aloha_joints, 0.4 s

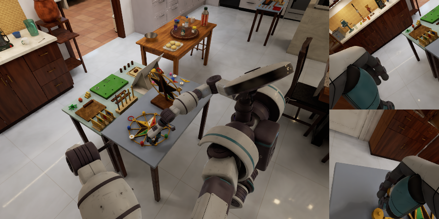R joints 71 35 -90 109 48 -44 21, 550 76 858, 2 4 -100, 47 88 4, 0, tips 23 54 150, 33 68 153, 9 67 152. L joints 77 108 -46 118 96 -66 15, 463 581 1335, 4 0 -100, -100 0 -4, 50, tips 21 -23 153, 34 -93 155, 9 -93 155. Torso joints 548. Base. Camera -61 690 2085, 44 -54 -71, -79 -62 -2
[1.343, 1.888, -0.811, 2.053, 1.680, -1.154, 0.266, 0.42, 0.021, -0.023, 0.153, 0.034, -0.093, 0.155, 0.009, -0.093, 0.155, 1.245, 0.614, -1.572, 1.907, 0.835, -0.775, 0.362, 0.00, 0.023, 0.054, 0.150, 0.033, 0.068, 0.153, 0.009, 0.067, 0.152, 0.548, 0.000, 0.000, 0.000]

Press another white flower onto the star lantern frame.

[1.343, 1.888, -0.813, 2.054, 1.679, -1.152, 0.266, 0.42, 0.021, -0.022, 0.153, 0.034, -0.093, 0.155, 0.009, -0.093, 0.155, 1.224, 0.500, -1.573, 1.855, 0.762, -0.812, 0.431, 0.00, 0.023, 0.058, 0.149, 0.032, 0.064, 0.152, 0.009, 0.064, 0.152, 0.549, 0.000, 0.000, 0.000]
